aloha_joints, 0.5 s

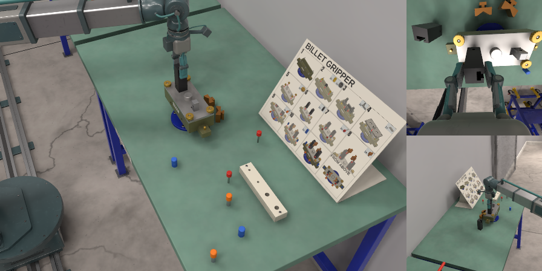R joints 25 96 138 138 -1 -95 -24, 713 -313 173, 0 -1 -100, -2 -100 1, 39. Torso joints 678. Base. Camera 273 -1321 1027, 32 61 -73, 89 -46 0
[0.438, 1.669, 0.138, 0.138, -0.009, -1.667, -0.417, 0.40, 0.678, 0.000, 0.000, 0.000]

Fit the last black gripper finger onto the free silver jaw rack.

[0.419, 1.735, 0.141, 0.141, -0.001, -1.731, -0.372, 0.40, 0.678, 0.000, 0.000, 0.000]
